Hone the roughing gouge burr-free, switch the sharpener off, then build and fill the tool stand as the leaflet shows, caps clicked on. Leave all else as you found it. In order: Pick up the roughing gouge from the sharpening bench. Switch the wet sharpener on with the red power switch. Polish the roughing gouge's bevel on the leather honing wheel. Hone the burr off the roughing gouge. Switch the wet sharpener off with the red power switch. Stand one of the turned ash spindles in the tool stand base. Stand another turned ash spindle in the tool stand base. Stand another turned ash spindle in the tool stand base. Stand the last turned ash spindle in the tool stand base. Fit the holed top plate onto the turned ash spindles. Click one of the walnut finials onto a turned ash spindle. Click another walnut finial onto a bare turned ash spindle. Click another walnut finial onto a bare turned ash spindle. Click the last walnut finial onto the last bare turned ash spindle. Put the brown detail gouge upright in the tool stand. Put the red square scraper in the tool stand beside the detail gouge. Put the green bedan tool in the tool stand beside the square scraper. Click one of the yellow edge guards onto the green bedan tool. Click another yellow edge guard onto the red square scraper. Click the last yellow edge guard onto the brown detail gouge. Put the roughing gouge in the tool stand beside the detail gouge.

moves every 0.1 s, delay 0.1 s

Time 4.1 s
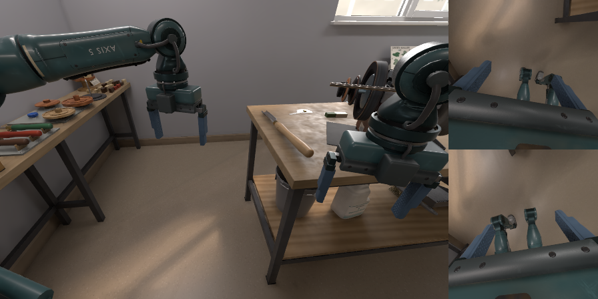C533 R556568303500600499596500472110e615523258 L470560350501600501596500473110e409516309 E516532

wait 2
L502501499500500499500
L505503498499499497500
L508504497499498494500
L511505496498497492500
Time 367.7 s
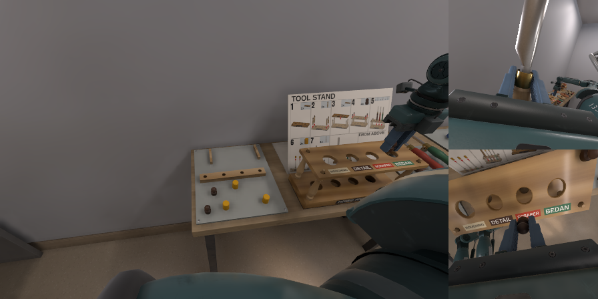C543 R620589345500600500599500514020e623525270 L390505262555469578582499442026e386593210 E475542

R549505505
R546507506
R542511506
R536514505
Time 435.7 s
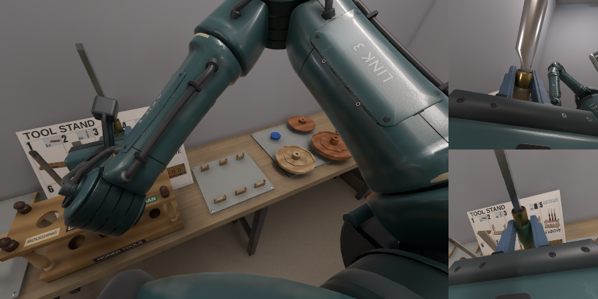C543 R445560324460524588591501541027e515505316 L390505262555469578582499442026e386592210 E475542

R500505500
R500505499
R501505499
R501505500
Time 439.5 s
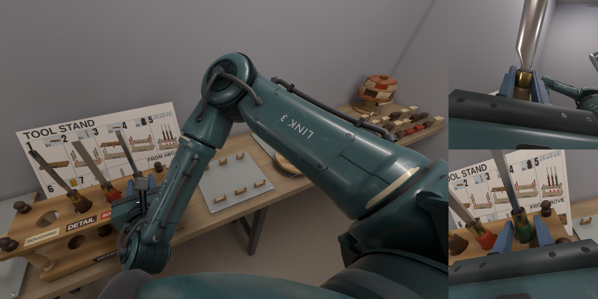C543 R445598324459524588591502541035e503533318 L390505262555469578582499442026e386592210 E475542

R502495495
R507484485
R512476480499500500500
R515477483496500498500e508482502
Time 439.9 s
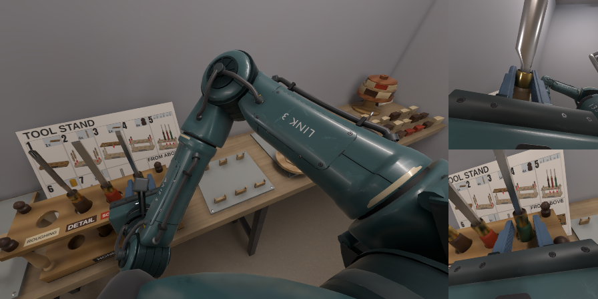C543 R447594320459525588591502542035e504530318 L390505262555469578582499442026e386592210 E475542

R517481491492501496500
R520487499488501494500
R523491505485500493500
R524492507483500492500e544481515
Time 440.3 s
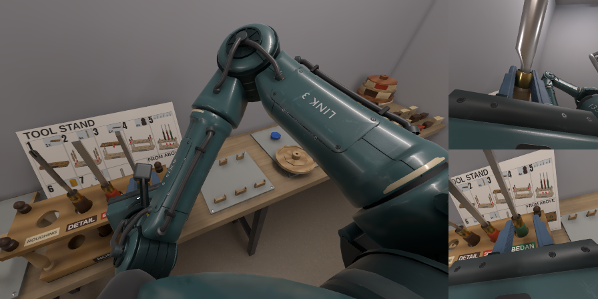C543 R455586317462540583591501541035e516522323 L390505262555469578582499442026e386592210 E475542

R523492506483500492500e544482511
R522492504484500492500e543487509
R521493503484500492500e541489506
R520494500483500493500
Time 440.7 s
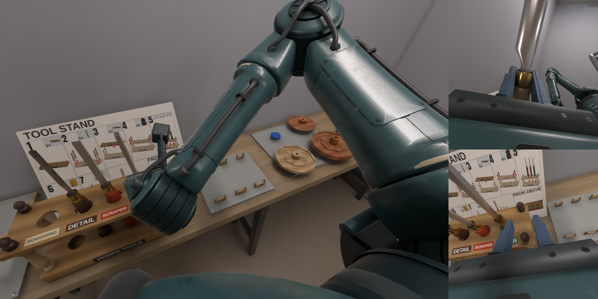C543 R465583320469564570591500541035e535515328 L390505262555469578582499442026e386592210 E475542

R517494497483500493500
R515495493483500492500
R512496490484500492500
R510498487484500493500
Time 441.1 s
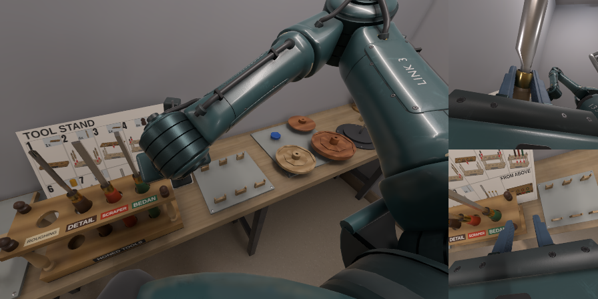C543 R473580317477583550591500541035e547514328 L390505262555469578582499442026e386592210 E475542

R509498484483500493500
R508499483483500492500e504500500
R506499486486500493500
R503499492493500497500
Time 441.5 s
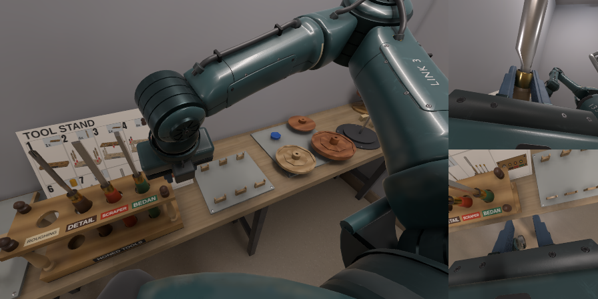C543 R476579311488595528591500541035e549514328 L390505262555469578582499442026e386592210 E475542

hold
R501500500
hold
hold
B500502500
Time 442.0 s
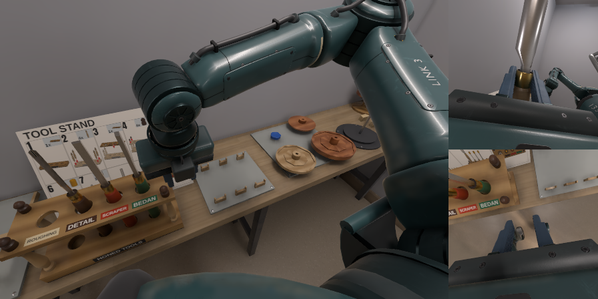C543 R477579309489596524591500541035e550514328 L390505262555469578582499442026e386592210 E475542

B500505500
B500508499
B500510499
B500513499
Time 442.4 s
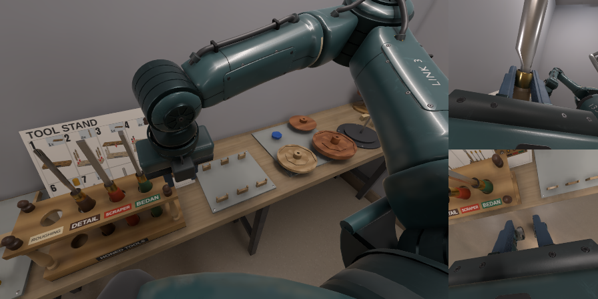C543 R477579309489596524591500541035e550514328 L390505262555469578582499442026e386592210 E475542

B500515499
B500518499
B500520498
B500522498
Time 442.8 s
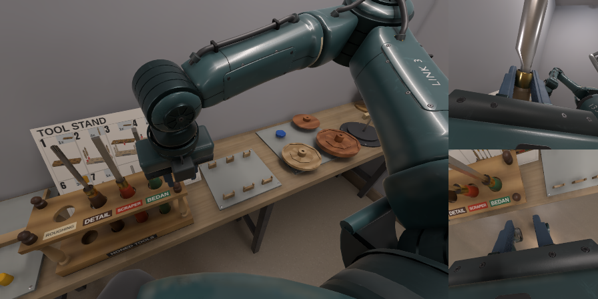C543 R477579309489596524591500541035e550514328 L390505262555469578582499442026e386592210 E475542

B499524498
B499527498
B500529498
B500530498
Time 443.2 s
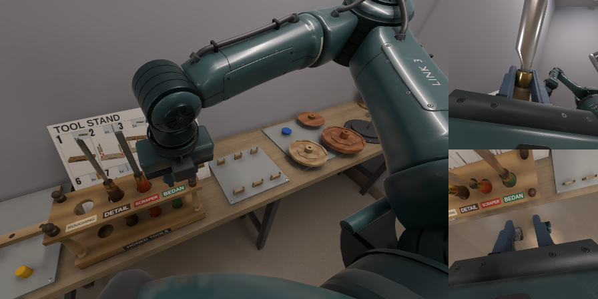C542 R477579309489596524591500541035e550514329 L390505262555469578582499442026e386592210 E475542

B500531497
B500533497
B500535497
B500536497
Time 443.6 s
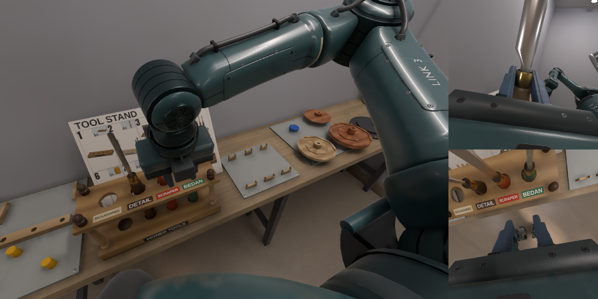C543 R477579309489596524591500541035e550514328 L390505262555469578582499442026e386592210 E475542

B499537497
B499538497
B500538497
B500538497
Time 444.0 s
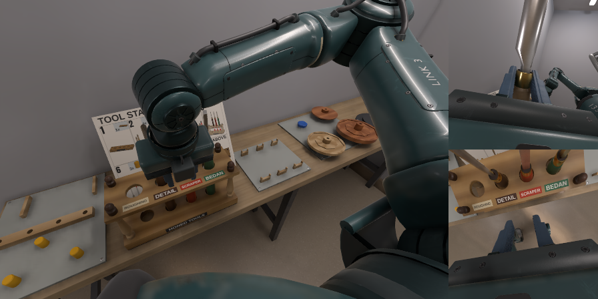C542 R477579309489596524591500541035e550514329 L390505262555469578582499442026e386592210 E475542

B500539497
B500539497
B500538497
B499538497
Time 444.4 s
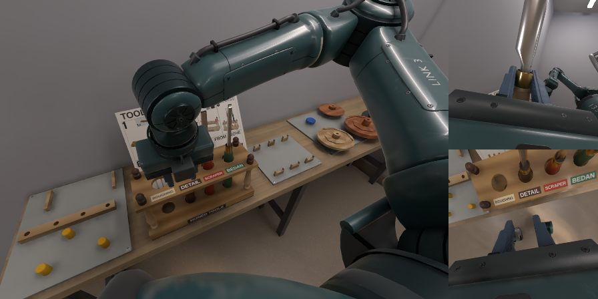C542 R477579309489596524591500541035e550514328 L390505262555469578582499442026e386592210 E475542

B499538497
B500537497
B500536498
B500535498
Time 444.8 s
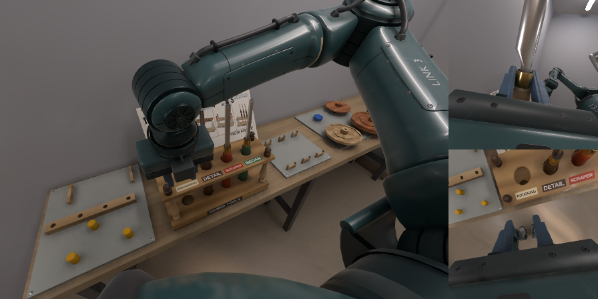C543 R477579309489596524591500541035e550514328 L390505262555469578582499442026e386592210 E475542

B500534497
B500532497
B499531498
B499529498
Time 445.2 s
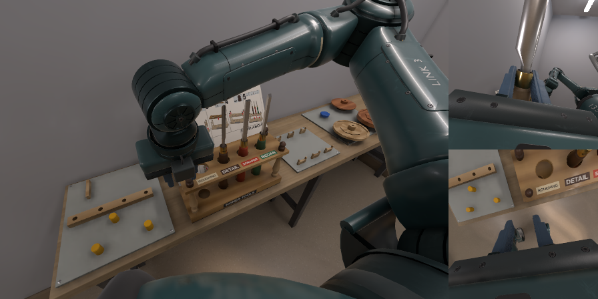C543 R477579309489596524591500541035e550514328 L390505262555469578582499442026e386592210 E475542

B500527498
B500525498
B500523498
B500521498
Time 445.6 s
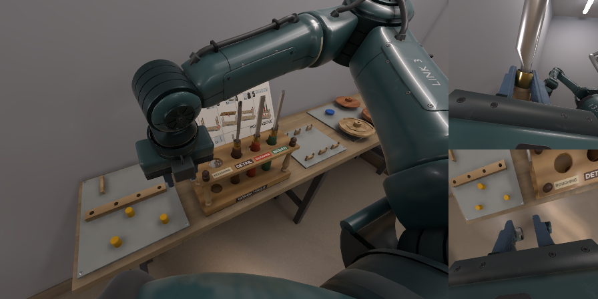C543 R477579309489596524591500541035e550514328 L390505262555469578582499442026e386592210 E475542

B500518498
B500516499
B500514499
B500511499
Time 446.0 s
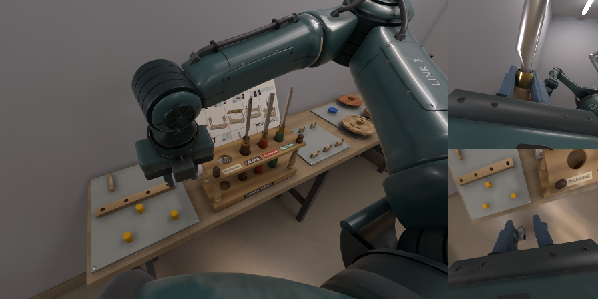C543 R477579309489596524591500541035e550514328 L390505262555469578582499442026e386592210 E475542

B500508499
B500506500
hold
hold
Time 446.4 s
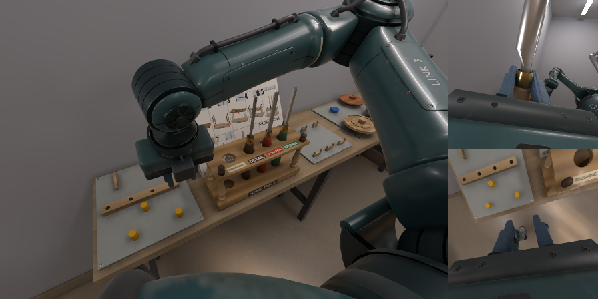C542 R477579309489596524591500541035e550514329 L390505262555469578582499442026e386592210 E475542

hold
R496518506500499500500
R490536511
R488543513500498500500
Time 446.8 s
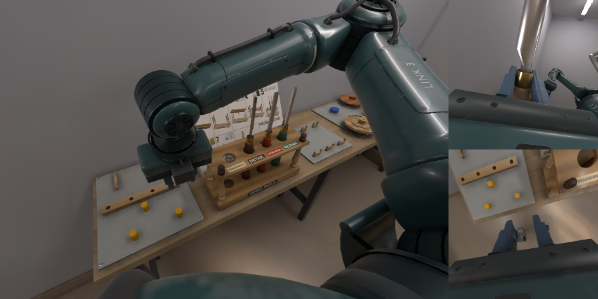C542 R475587312489596524591500542035e547519330 L390505262555469578582499443026e386592210 E475542

R489542513500498500500
R489542513500498500500e487522504
R489542513e487522503
R489542513500498501500e488524502
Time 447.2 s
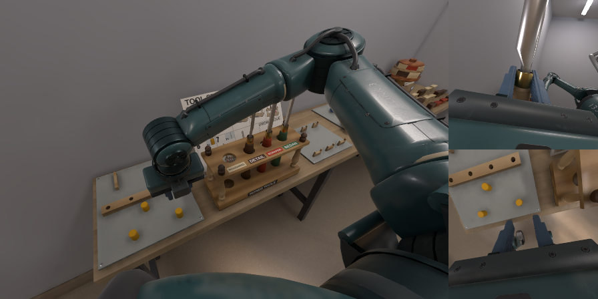C543 R470606318489597524590499544035e542530332 L390505262555469578582499443026e386592210 E475542

R489542512500498501500
R489542513500498500500
R490539512
R494523507
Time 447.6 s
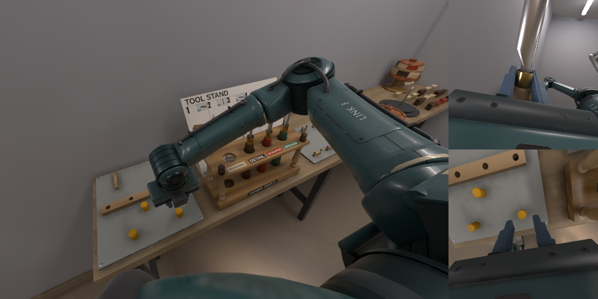C543 R465625323488597523588500547035e536541332 L390505262555469578582499443026e386592210 E475542

hold
R500499500
hold
R500502500
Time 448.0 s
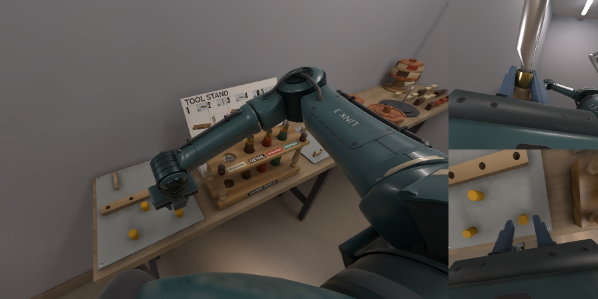C543 R464626323488597523588500547035e536542332 L390505262555469578582499442026e386592210 E475542

R500514499
R500527498e493515498
R500530498e493514498
R500525499
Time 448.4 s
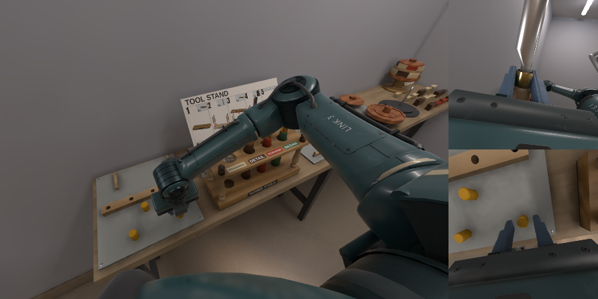C543 R464636323488597523588500547035e534547332 L390505262555469578582499443026e386593210 E475542

R500514500
hold
hold
R500499500500499500465
hold
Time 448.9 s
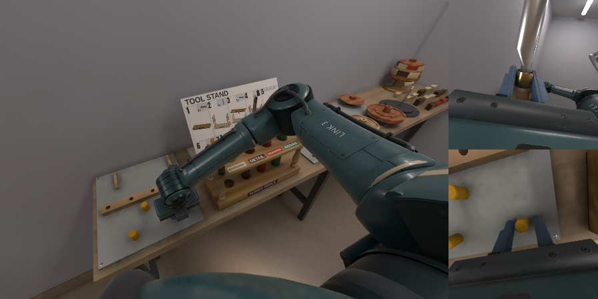C543 R464640323488597523588500547034e533549331 L390505262555469578582499442026e386592210 E475542

hold
hold
R501496500
R501477500
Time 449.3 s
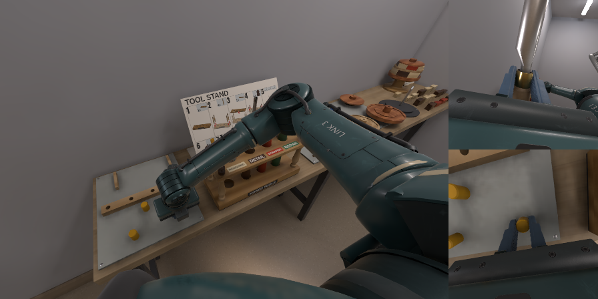C543 R464639323488597523588500548021e533549331 L390505262555469578582499442026e386592210 E475542

R501456500
R503448502e511467502
R505447505e513465501
R506449507
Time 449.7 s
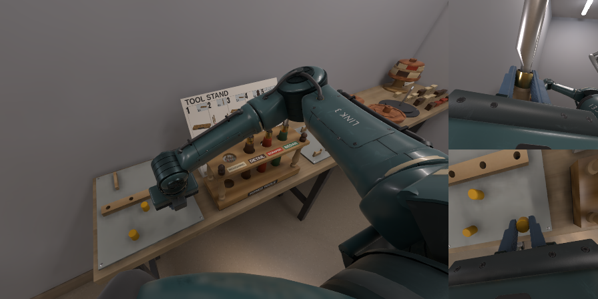C543 R465620324487596523588500548021e539536333 L390505262555469578582499442026e386592210 E475542

R507449508
R508449509
R510450510e519474496
R513451512e522476495
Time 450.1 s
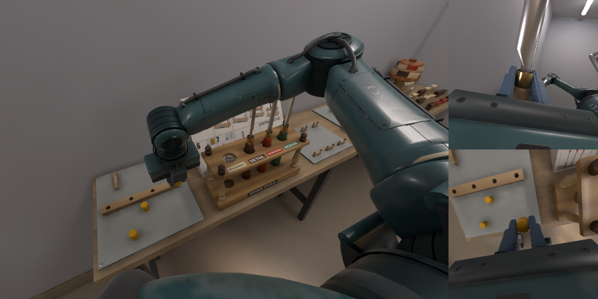C543 R468598328488597523588500548021e547524331 L390505262555469578582499442026e386592210 E475542

R516454513e524479494
R520457515e527482493
R524458516
R528461518
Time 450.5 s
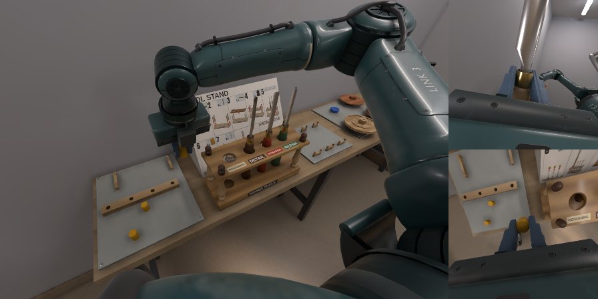C543 R476577334488597523588500548021e559516328 L390505262555469578582499442026e386592210 E475542

R531462520
R533464520
R533465520
R534465521e526494488
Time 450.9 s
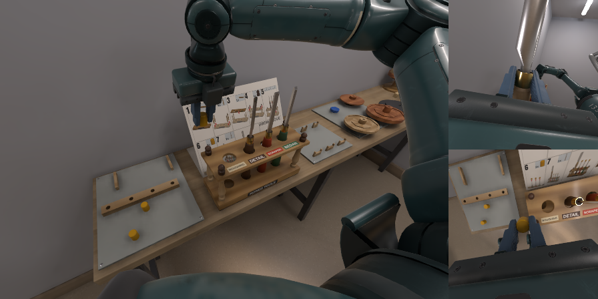C543 R490560343488597523588500548021e573514324 L390505262555469578582499442026e386592210 E475542

R535467521e524495488
R537474522e524501490
R540483524e524505490
R543492525e526509489
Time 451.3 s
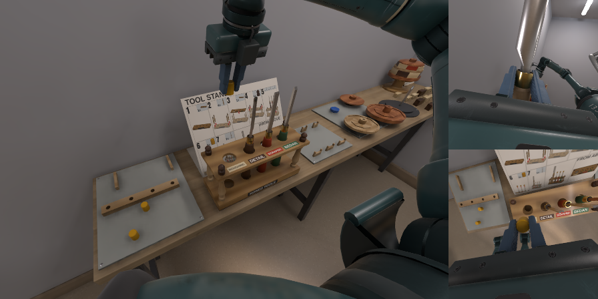C543 R506547353488597523588500548021e584514319 L390505262555469578582499442026e386593210 E475542

R545499525e526513489
R547501526e524513489
R547502526e521514490
R546502526e518512490
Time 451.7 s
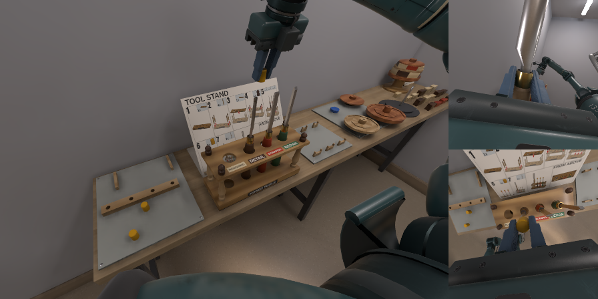C543 R526546364488597523588500548021e594520314 L390505262555469578582499442026e386592210 E475542

R545504525e515510491
R541507522e513509492
R534510519
R520508511
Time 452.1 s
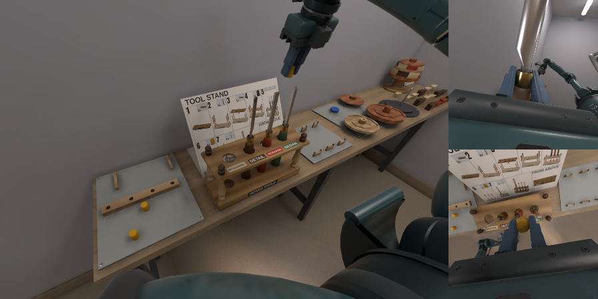C543 R545549375488597522588500548021e600524311 L390505262555469578582499442026e386592210 E475542

R506502503
hold
hold
hold
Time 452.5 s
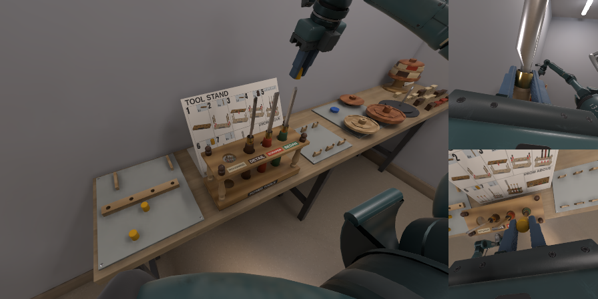C543 R548550376488597523588500547021e600525311 L390505262555469578582499442026e386592210 E475542

R500500500500500501500
R501503498
R504509493
R505512493
R503511496
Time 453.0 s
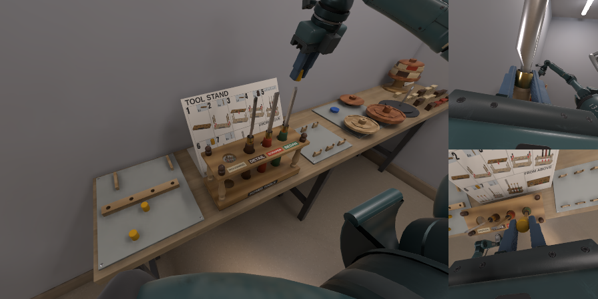C543 R549553375487597523588500548021e603527309 L390505262555469578582499442026e386592210 E475542

R501510499
R500510500
R500511500
R500511500
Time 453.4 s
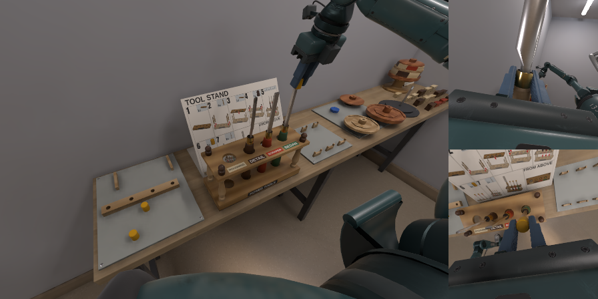C543 R549557374487597523588500547021e604529308 L390505262555469578582499442026e386592210 E475542

R501510500
R501509500
R500509500
R500508500
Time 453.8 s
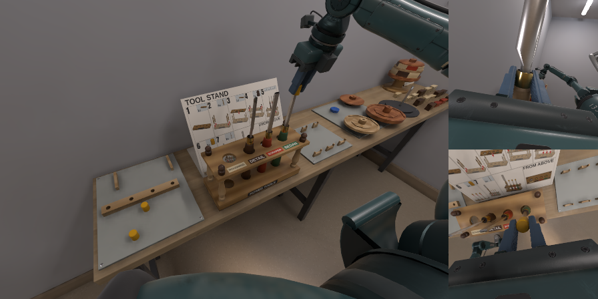C543 R549562374487597523588500547021e605530308 L390505262555469578582499442026e386592210 E475542

R501508500
hold
hold
R501505500
R501502500
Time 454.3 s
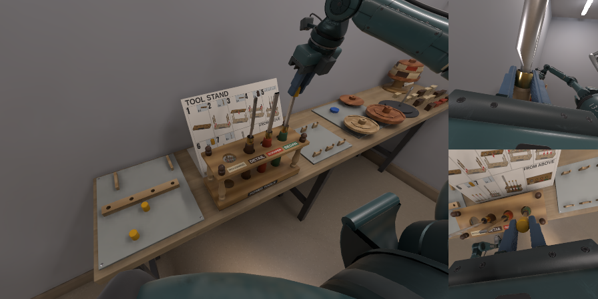C542 R549562374487596524588500548021e605530308 L390505262555469578582499442026e386593210 E475542

R501501500
hold
hold
R501504500
R501507501
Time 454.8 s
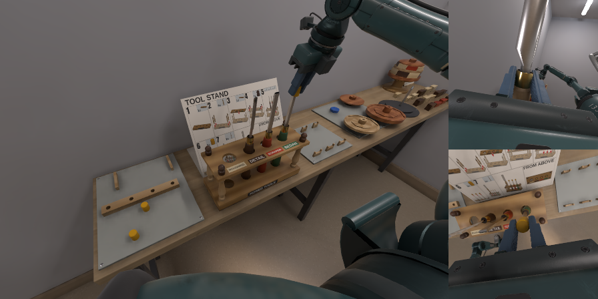C542 R549562374487596523588500547021e605530308 L390505262555469578582499442026e386592210 E475542

R501509500
R501512500
hold
hold
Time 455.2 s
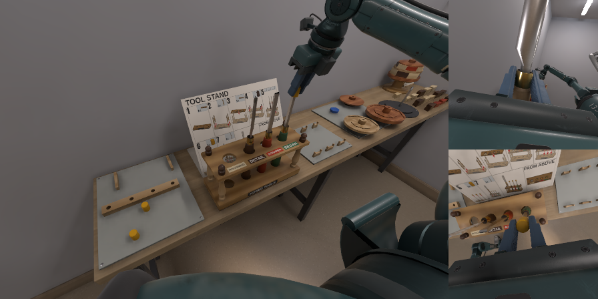C542 R549562374487596524588500548021e605531308 L390505262555469578582499442026e386593211 E475542

R502506501
R502502501498501499515
hold
R500501500499500500500
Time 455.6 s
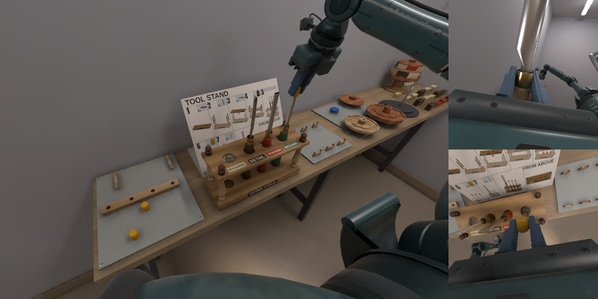C543 R550562374488597523588500547026e605530308 L390505262555469578582499442026e386592210 E475542

hold
R500495499
R499479499
R495463497e492484504
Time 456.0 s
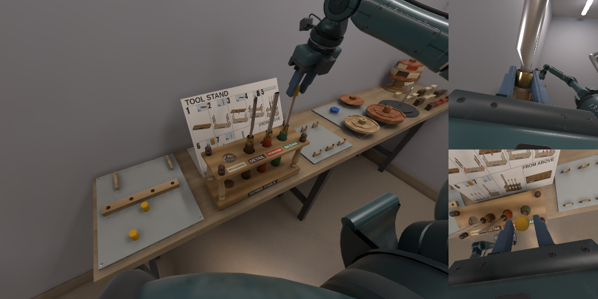C543 R549561374488597522588500547036e604529309 L390505262555469578582499442026e386592210 E475542

R481470490
R466485483
R458496479
R455499477
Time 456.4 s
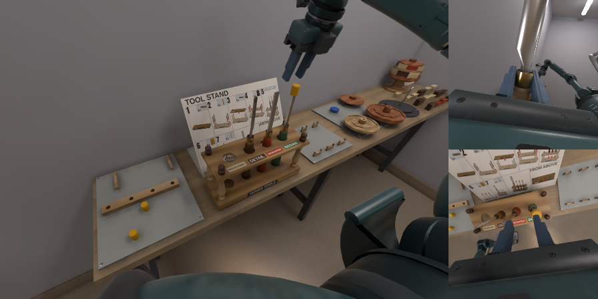C543 R539550369488597523588500547036e598523312 L390505262555469578582499442026e386592210 E475542

R454500477e482488511
R453500477e480486511
R453500477e476486512
R453502476e473488513
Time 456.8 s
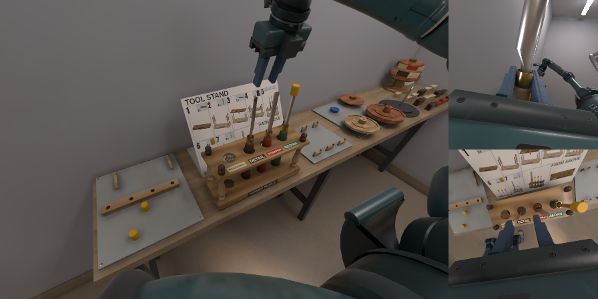C543 R518550359488597523588500547036e589517317 L390505262555469578582499442026e386592210 E475542

R455504477e472488512
R457507478e471489511
R459512479e471492510
R460518480
